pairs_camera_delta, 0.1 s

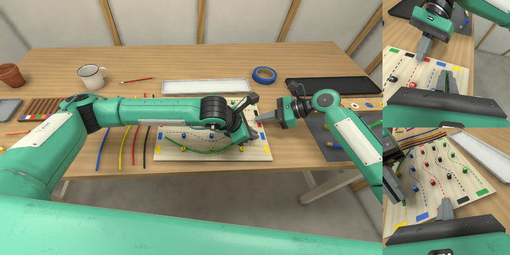R 258 -32 671, -75 22 62, 24 -78 58, 0. L 211 24 591, 73 31 60, 13 81 -58, 5. Camera 547, 0 -60 -80

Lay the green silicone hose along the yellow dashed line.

R: position x=+0 y=+2 z=+2 | L: position x=+0 y=+4 z=+5 rotation rx=-0.5 ry=-0.3 rz=-0.4 grip=-5
